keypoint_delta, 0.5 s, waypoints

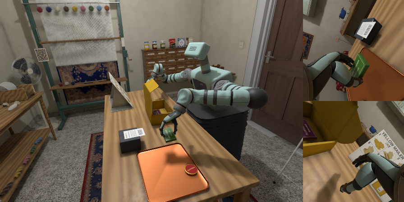R -37 440 1308, 0 100 -1, -89 0 -46, 67, tips 12 0 104, 18 79 105, 4 80 105. L 66 451 642, 3 96 -27, 97 4 25, 48, tips 12 -16 104, 18 -78 105, 3 -76 105. Base. Camera 576, -2 39 92, 100 6 0

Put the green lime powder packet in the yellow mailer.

R500500500504500502496500498t500500500i500500500m500500500 L521493692486501497514502507t501488498i499510500m500502500 B500500500
